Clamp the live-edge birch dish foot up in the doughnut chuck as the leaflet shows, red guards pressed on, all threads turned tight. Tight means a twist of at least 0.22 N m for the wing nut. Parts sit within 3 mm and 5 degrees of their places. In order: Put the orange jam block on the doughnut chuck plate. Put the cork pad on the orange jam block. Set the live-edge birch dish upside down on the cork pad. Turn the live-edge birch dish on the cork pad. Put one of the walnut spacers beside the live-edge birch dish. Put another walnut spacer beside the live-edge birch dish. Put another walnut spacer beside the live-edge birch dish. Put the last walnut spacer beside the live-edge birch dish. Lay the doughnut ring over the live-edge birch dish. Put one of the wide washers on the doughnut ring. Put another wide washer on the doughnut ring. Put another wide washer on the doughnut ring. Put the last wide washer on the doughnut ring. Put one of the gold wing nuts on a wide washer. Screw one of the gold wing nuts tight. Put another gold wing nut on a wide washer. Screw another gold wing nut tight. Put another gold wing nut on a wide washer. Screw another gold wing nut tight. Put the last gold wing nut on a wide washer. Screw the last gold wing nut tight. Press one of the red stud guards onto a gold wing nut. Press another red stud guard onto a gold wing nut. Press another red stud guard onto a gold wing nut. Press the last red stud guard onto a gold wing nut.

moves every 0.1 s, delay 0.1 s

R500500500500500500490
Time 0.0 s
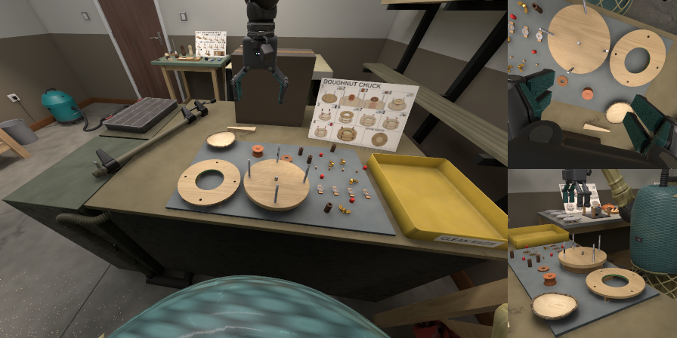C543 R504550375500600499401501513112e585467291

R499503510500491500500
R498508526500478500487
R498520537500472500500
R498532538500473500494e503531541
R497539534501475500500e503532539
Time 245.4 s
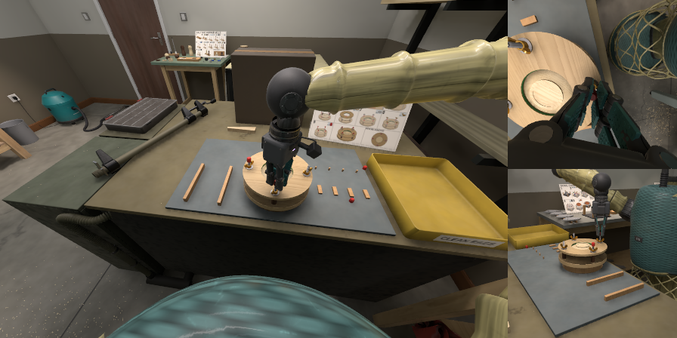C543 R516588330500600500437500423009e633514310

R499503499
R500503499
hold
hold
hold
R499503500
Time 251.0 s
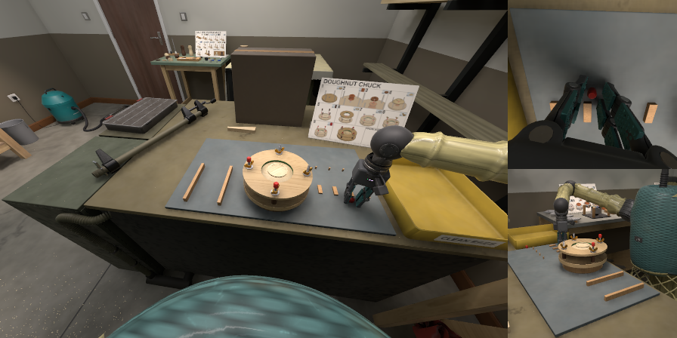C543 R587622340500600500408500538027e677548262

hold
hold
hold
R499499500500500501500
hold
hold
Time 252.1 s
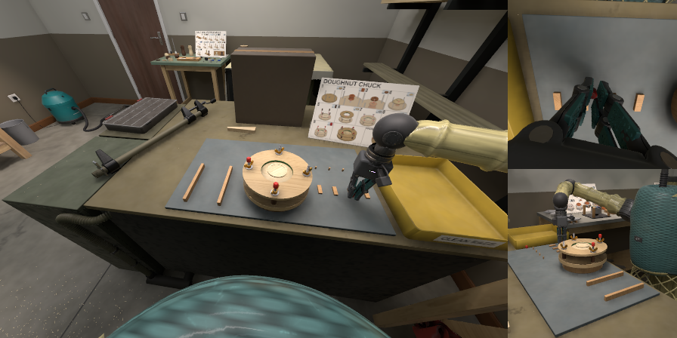C543 R584611342499600500408500538009e676545263

R469460523e478469532
R465465525e474469536
R462469526500501500500e471470538
R460472528e469472538
R459477530e467476538
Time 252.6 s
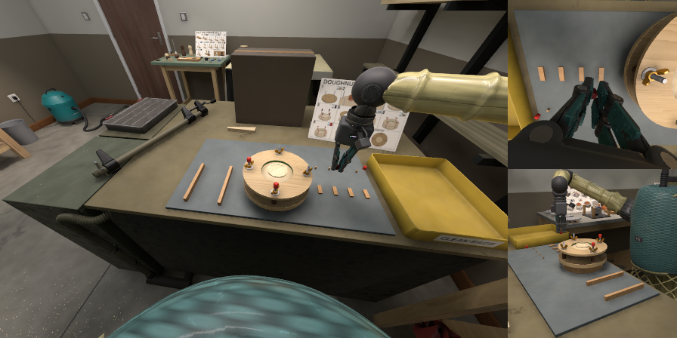C543 R566591355501600500408501540009e664528280

R458480530e465478537
R457483530500501501500e464481536
R456485531e462483536
R456489532e461486535
R458493531e462490533
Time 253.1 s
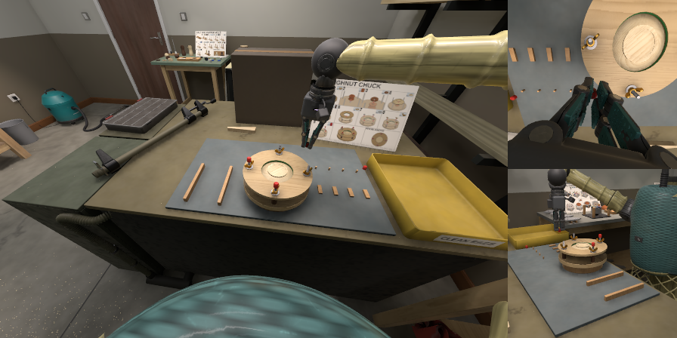C543 R543581371500600499409501541009e643516301

R465501525501501500500e469495527
R474508518e477500521
R482508513e485502515
R488506509
R493504505
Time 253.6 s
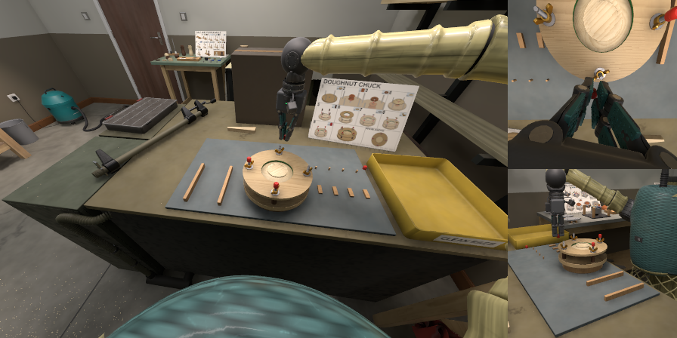C543 R528583382500600499409501542009e627514315

R496502502
R498500501
hold
R500500500
hold
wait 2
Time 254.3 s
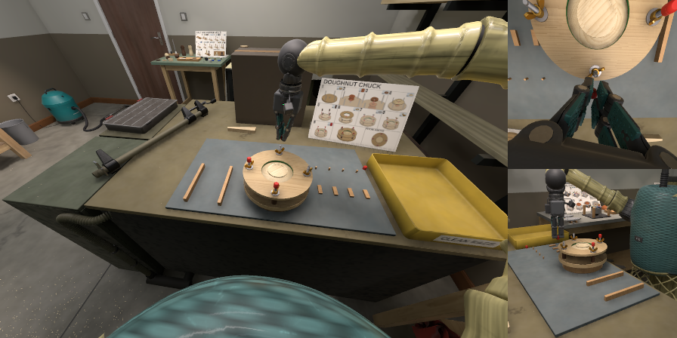C543 R526584384500600500409500542009e625514317

R495503489
R490505479
R492506484e501500499
R497507495e502505502
R500507501
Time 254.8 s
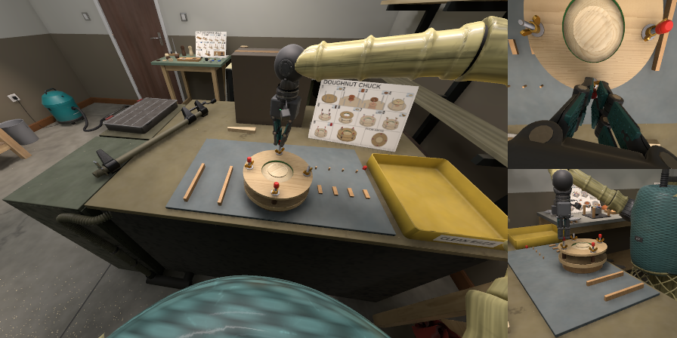C543 R524586378500600500409500541009e626513316

R500504500
R499504500
R500503500
R500504500
R499504500
